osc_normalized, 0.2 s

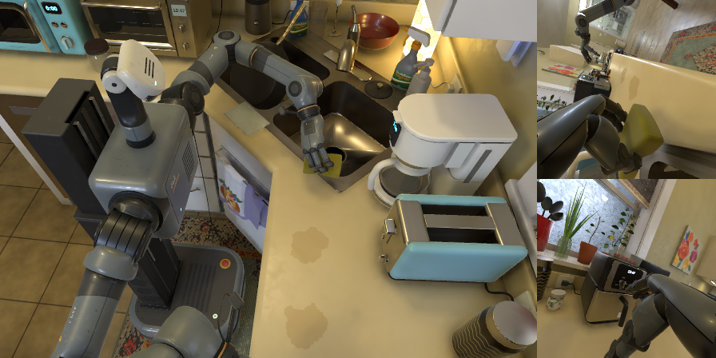R 456 -491 1124, 59 -6 -81, 64 -58 50, 96, tips 17 -13 122, 29 106 123, 6 107 125, -18 107 121. L 498 146 991, 53 -14 -84, 8 99 -11, 48, tips 16 -11 123, 26 -77 125, 6 -75 125, -14 -67 121. Camera 413 -571 1824, -6 61 -79, 99 11 0

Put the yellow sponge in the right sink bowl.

[0.000, 0.000, 0.000, 0.000, 0.000, 0.000, -1.00, 0.000, 0.000, 0.000, 0.000, 0.000, 0.000, 0.000, 0.000, 0.000, 0.000, 0.000, 0.000, 0.086, 0.265, 0.001, -0.006, 0.014, 0.131, 0.31, 0.000, 0.000, 0.000, 0.000, 0.000, 0.000, 0.000, 0.000, 0.000, 0.000, 0.000, 0.000]
